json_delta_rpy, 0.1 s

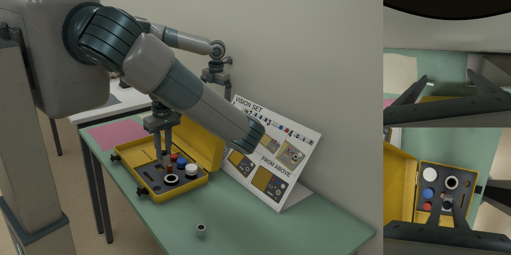R 350 -48 113, 0 -1 -100, -99 14 0, 29. L 723 29 176, 0 0 -100, 0 -100 0, 128. Base. Camera -258 -808 743, 62 63 -47, 71 -70 1

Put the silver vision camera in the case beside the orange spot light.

{"right": {"position": {"x": 0.9, "y": 4.2, "z": -10.6}, "grip": 0.00}, "left": {"position": {"x": 0.1, "y": 0.4, "z": -0.1}}}
